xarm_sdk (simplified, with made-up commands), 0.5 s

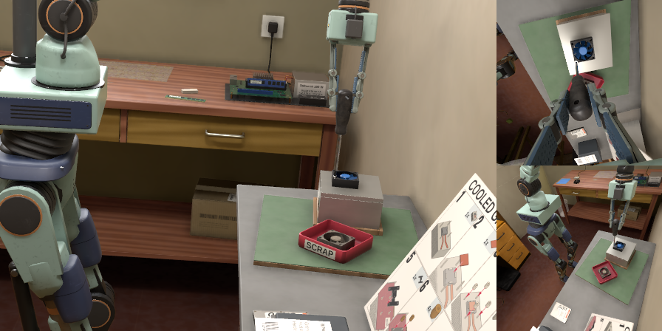R 599 -82 275, -3 -24 -97, 100 -10 -1, 30. Base. Camera 226 -1705 708, 11 94 -34, 99 -8 8
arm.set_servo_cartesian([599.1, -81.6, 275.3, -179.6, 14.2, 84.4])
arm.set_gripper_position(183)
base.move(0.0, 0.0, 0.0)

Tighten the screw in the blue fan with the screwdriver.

arm.set_servo_cartesian([603.8, -85.9, 274.1, -180.0, 14.4, 22.4])
arm.set_gripper_position(0)
